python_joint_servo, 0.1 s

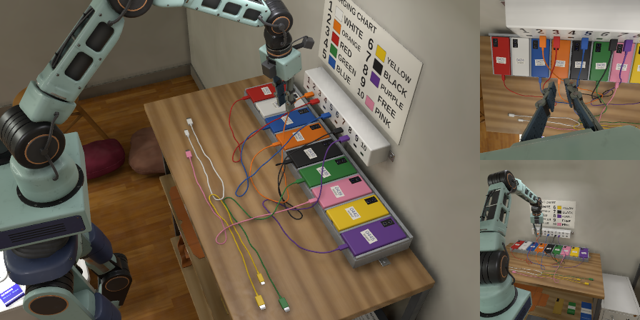R joints -24 43 -19 76 19 54 -23, 656 146 209, 17 7 -98, 40 -91 0, 22. Torso joints 436. Base. Camera 240 -873 1087, 19 68 -71, 96 -28 -1
arm.servo_j([-0.419, 0.756, -0.336, 1.320, 0.332, 0.935, -0.401])
arm.gripper.move(0.022)
torso.move(0.436)
base.move(0.000, 0.000, 0.000)

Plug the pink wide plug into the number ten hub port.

arm.servo_j([-0.422, 0.663, -0.239, 1.547, 0.311, 0.804, -0.625])
